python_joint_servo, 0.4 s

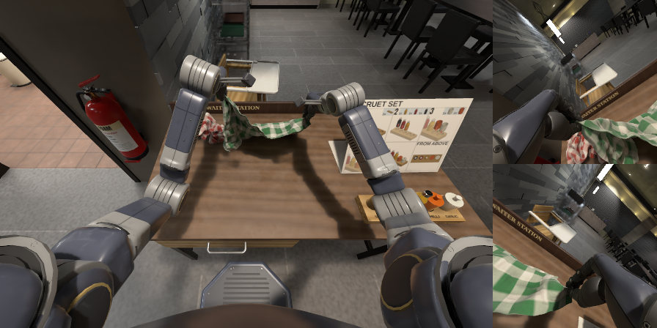R joints 38 55 -53 84 27 -70 23, 656 -234 1003, 22 0 -98, 98 0 22, 0, tips 14 38 124, 24 47 124, 6 49 125, -10 43 56, -22 42 51. L joints -3 53 -20 88 -4 -86 22, 645 81 1098, 34 1 -94, -94 0 -34, 0, tips 13 -39 125, 24 -47 125, 6 -50 126, -10 -43 56, -22 -42 51. Torso joints 600. Base. Head 0 54. Camera 107 -1 1451, 58 0 -81, 0 -100 0
right.servo_j([0.655, 0.963, -0.920, 1.463, 0.475, -1.214, 0.398])
right.gripper.move(0.000)
right.move_thumb(0.014, 0.038, 0.124)
right.move_index(0.024, 0.047, 0.124)
right.move_middle(0.006, 0.049, 0.125)
right.move_ring(-0.010, 0.043, 0.056)
right.move_little(-0.022, 0.042, 0.051)
left.servo_j([-0.047, 0.924, -0.352, 1.540, -0.064, -1.493, 0.378])
left.gripper.move(0.000)
left.move_thumb(0.013, -0.039, 0.125)
left.move_index(0.024, -0.047, 0.125)
left.move_middle(0.006, -0.050, 0.126)
left.move_ring(-0.010, -0.043, 0.056)
left.move_little(-0.022, -0.042, 0.051)
torso.move(0.600)
base.move(0.000, 0.000, 0.000)
head.move(0.000, 0.949)

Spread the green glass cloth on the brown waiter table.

right.servo_j([0.687, 1.008, -0.895, 1.579, 0.492, -1.284, 0.425])
right.move_thumb(0.021, 0.080, 0.100)
right.move_index(0.016, 0.026, 0.113)
right.move_middle(0.004, 0.030, 0.112)
right.move_ring(-0.010, 0.042, 0.056)
right.move_little(-0.021, 0.041, 0.052)
left.servo_j([-0.031, 0.934, -0.345, 1.591, -0.055, -1.530, 0.358])
left.move_thumb(0.020, -0.078, 0.105)
left.move_index(0.018, -0.031, 0.116)
left.move_middle(0.005, -0.033, 0.115)
left.move_ring(-0.010, -0.044, 0.056)
left.move_little(-0.021, -0.041, 0.052)
